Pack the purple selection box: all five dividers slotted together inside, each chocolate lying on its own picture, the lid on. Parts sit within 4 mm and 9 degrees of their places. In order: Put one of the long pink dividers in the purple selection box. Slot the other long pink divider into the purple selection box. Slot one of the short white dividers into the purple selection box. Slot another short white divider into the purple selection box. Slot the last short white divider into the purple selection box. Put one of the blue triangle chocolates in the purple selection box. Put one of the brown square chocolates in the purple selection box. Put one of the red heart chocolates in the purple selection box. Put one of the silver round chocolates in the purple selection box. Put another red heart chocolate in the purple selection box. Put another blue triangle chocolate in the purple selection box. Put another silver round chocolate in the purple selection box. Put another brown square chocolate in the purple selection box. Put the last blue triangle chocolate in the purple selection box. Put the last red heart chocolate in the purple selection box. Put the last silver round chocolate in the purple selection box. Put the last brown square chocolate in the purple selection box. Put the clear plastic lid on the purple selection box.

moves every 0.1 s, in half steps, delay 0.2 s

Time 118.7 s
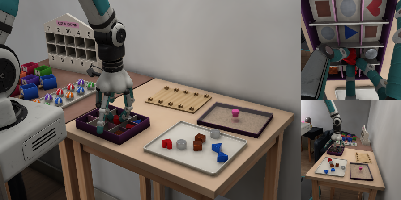C525 R470643533500600500600500492021t500482647i602467638m510515647r488515646l398467638e438496485

hold
hold
hold
R502498496
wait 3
Rt500502499m499498499r502499499
Rt500501500m500499500r500499500
Rt500499500m500501500r500501500
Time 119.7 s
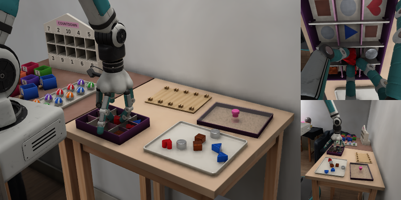C525 R470643532500600500600500492021t500482647i602467638m510515647r488515646l398467638e439496485

Rm500501500r499501500
Rt500499500m501501500
Rt500498500m501501500r499501500
Rr499501500
Ri504498497m501501500r500501500l496498497
